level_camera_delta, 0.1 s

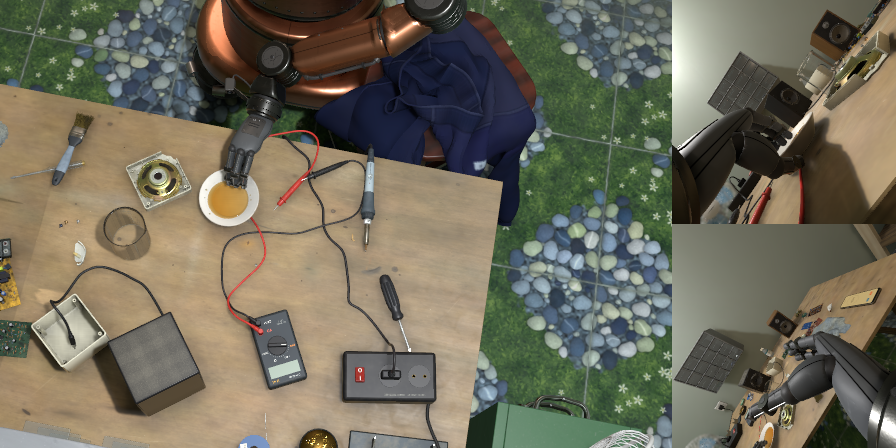R -400 1488 923, 55 -14 -82, -77 29 -56, 81, tips 13 -10 103, 18 89 104, 3 90 105, -11 90 102. L -70 1750 633, -16 75 -64, 32 66 68, 26, tips 13 -20 104, 18 -58 105, 3 -59 105, -10 -59 102. Camera 1775, 6 95 30, 100 -6 0

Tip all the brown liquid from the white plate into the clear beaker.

R500500500 L499500500500500500499t500500500i500500500m500500500r500500500
